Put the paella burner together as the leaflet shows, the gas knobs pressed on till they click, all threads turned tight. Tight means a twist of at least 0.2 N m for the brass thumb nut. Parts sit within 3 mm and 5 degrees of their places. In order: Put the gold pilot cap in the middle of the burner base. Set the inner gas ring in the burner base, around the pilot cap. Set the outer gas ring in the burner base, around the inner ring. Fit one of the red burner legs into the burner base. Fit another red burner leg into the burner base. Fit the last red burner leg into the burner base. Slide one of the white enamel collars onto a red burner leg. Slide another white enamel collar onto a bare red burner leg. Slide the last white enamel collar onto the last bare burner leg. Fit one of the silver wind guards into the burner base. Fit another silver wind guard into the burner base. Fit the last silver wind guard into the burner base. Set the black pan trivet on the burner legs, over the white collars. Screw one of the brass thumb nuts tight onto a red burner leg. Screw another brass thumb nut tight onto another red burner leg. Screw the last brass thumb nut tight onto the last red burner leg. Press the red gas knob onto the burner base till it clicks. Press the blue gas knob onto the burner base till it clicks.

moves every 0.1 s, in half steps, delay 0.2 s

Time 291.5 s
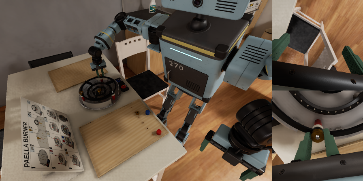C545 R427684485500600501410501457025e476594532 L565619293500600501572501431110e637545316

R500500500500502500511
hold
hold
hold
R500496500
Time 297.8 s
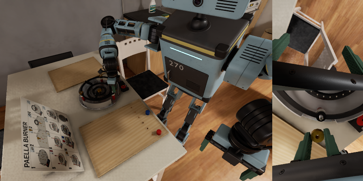C545 R460675434500600501505499600026e456592505 L565618293499600501572501431110e637545316

hold
hold
hold
R502502499
R501506497
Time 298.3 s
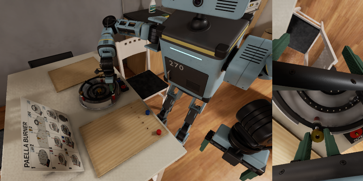C545 R456677437500600500496500600026e458592508 L565618293500600500572501431110e637545316

R501510497
R500510500501500502500
R500508500
R502508499
R500510500
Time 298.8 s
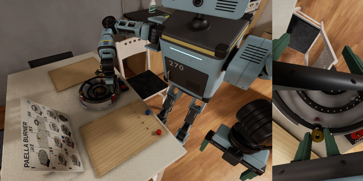C545 R457679437500600501496499600026e457593507 L565618293500600500572501431110e637545316

R500510500
R500508500
R500508500
R500510500
R500510500
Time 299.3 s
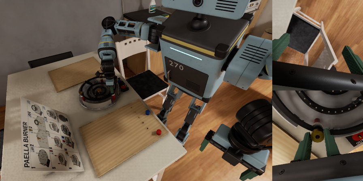C545 R457681437499600501496499600026e457593506 L565618293500600500572501431110e637545316

R500506500
hold
hold
R502502499500548500500e502512503
R502502499500596500500
R502502499498614501500
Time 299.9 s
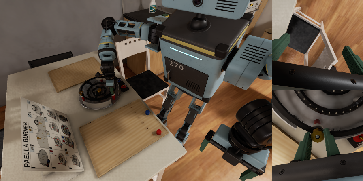C545 R456683437499600501496499600026e456594505 L565618293500600500572501431110e637545316

R502502499498616501500
R502502499498616501500
R502502499497616499500e500498500
R502502499497616499500
R503502501500616500500
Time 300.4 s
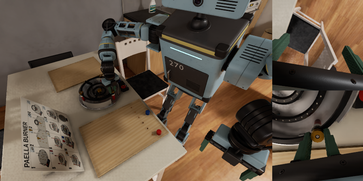C545 R456683437499600502583500556026e457596506 L565619293500600501572501431110e637544316

R503502501500616500500
R503502501498614501500
R503502501498616501500e500500500
R503502501500616500500
R503502501500616500500
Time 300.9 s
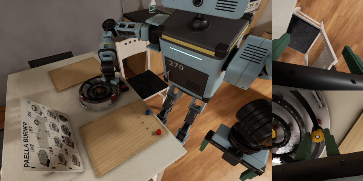C545 R456683437500600501588501452026e457597507 L565618293500600500572501431110e637545316

R504502499498616501500
R504502499498616501500
R504502499499614498500e499498498
R504502499499614498500
R503502498500616500500
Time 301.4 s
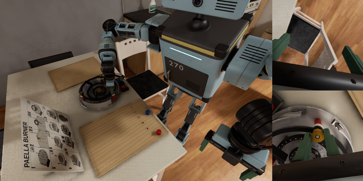C545 R456683437499600501496501400026e457598507 L565618293500600500572501431110e637545316

R503502498498616501500
R503502498498608501500
R503502498497568499500
hold
hold
